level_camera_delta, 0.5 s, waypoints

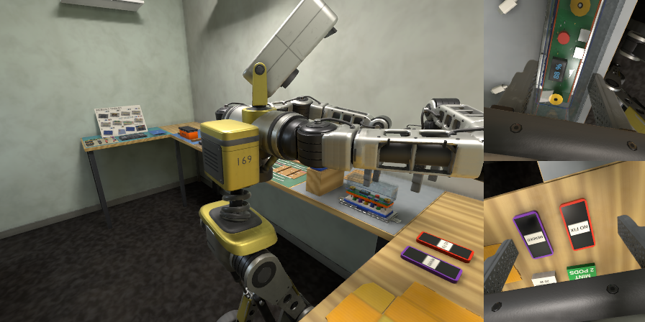R 525 308 634, 0 100 0, 82 0 57, 110. L 467 379 806, 0 100 0, -81 0 -59, 56. Base. Camera 498, -1 33 94, 100 4 0

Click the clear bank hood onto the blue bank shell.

R500500500500500500501 L499512499499500499495 B500500500
